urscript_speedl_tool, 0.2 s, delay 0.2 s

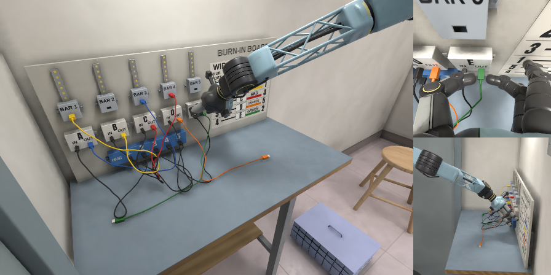R -20 346 769, -39 67 62, 86 3 51, 18, tips 0 -24 159, 30 95 177, 0 17 161, -30 95 177. Camera 505, -2 51 86, 100 3 0

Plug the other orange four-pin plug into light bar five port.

speedl(in_tool([-0.043, 0.000, -0.055, 0.00, 0.00, 0.00]), a=5)
rq_move(221)
set_thumb([0.000, -0.005, 0.000])
set_index([0.000, 0.047, -0.036])
set_middle([0.000, 0.006, -0.002])
set_ring([0.000, 0.030, -0.021])
